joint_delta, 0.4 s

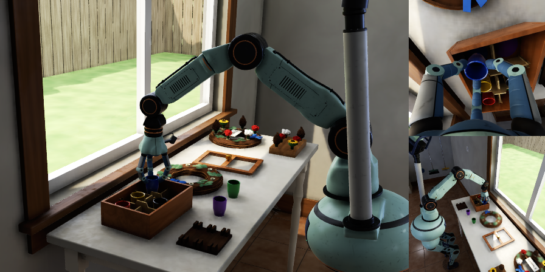R joints -7 41 79 -1 50 -124, 568 68 95, 1 0 -100, -66 75 0, 38, tips 0 -27 146, 23 13 146, -24 13 146. Torso joints 241. Base. Camera -176 1378 716, 38 -88 -30, -91 -41 4

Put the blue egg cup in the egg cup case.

R500527501499471501486t500510496i489493495m510493495 B500500500
